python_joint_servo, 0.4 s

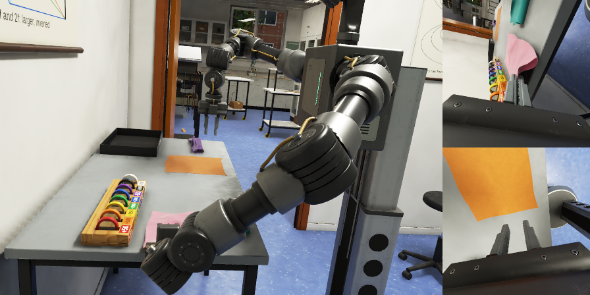R joints 111 41 -117 124 -70 6 75, 444 -279 173, 0 0 -100, -100 -9 0, 27. L joints 57 59 -98 68 -9 63 -48, 508 365 33, 15 -93 -32, -5 32 -95, 2. Torso joints 802. Base. Camera 406 1113 464, -1 -97 -25, -100 -1 9
right.servo_j([1.935, 0.711, -2.048, 2.157, -1.228, 0.100, 1.312])
right.gripper.move(0.027)
left.servo_j([0.987, 1.037, -1.718, 1.182, -0.164, 1.094, -0.830])
left.gripper.move(0.002)
torso.move(0.802)
base.move(0.000, 0.000, 0.000)

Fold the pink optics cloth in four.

left.servo_j([1.214, 1.098, -1.847, 1.398, -0.360, 0.833, -0.854])
left.gripper.move(0.000)
